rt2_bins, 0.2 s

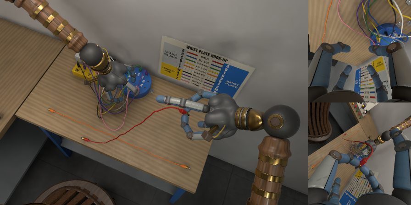R 565 -278 503, -14 78 -61, 92 34 22, 7, tips 0 -13 162, 116 -1 177, 0 13 161, -115 0 177. L 647 30 211, 26 -30 -92, 0 95 -31, 80, tips 0 49 179, 50 0 179, 0 -50 179, -50 0 179. Base. Camera 214 -379 1243, 39 23 -89, 59 -81 5

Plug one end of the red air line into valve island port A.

0 133 136 164 147 123 135 255 128 128 128 128 128 128 128 128 128 128 128 128 107 116 126 127 125 101 151 128 128 128 128 128 128 128 128 128 128 128 128 128 128 128
